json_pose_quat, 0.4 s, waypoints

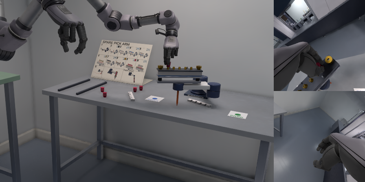R 480 -320 408, 1 0 -100, 100 -1 1, 32, tips 15 23 124, 23 71 125, 5 71 125, -11 40 66, -27 37 59. L 514 421 252, 0 0 -100, -35 94 0, 10, tips 14 -32 124, 21 -52 125, 5 -62 125, -12 -43 56, -28 -40 51. Base. Camera 1105 -1107 564, -43 86 -28, 89 45 3
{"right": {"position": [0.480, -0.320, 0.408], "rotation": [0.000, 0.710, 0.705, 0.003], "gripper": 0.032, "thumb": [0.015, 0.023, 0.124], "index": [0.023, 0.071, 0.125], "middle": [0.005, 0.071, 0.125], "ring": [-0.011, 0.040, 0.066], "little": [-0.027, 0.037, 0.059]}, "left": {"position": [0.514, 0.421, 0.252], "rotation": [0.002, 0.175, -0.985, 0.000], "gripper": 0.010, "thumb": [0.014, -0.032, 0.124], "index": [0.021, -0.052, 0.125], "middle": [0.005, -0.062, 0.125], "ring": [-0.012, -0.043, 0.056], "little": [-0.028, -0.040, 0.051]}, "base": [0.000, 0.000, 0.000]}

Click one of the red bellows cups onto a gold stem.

{"right": {"index": [0.023, 0.070, 0.125], "ring": [-0.012, 0.040, 0.065], "little": [-0.027, 0.038, 0.059]}, "left": {"position": [0.514, 0.421, 0.248], "gripper": 0.000, "thumb": [0.016, -0.059, 0.113], "index": [0.021, -0.048, 0.123], "middle": [0.005, -0.041, 0.113], "little": [-0.027, -0.040, 0.051]}}
